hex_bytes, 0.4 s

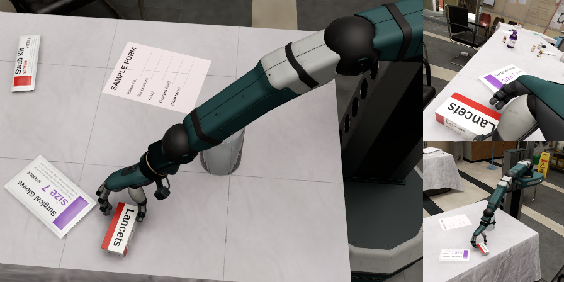R -185 950 379, -10 90 -42, -97 1 25, 59, tips 15 10 124, 21 83 126, 4 85 125. Camera 986, 1 86 51, 100 -1 0

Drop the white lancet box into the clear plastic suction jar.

7C680087A800800800AD17FF84F7F68017A07F68017C67F7
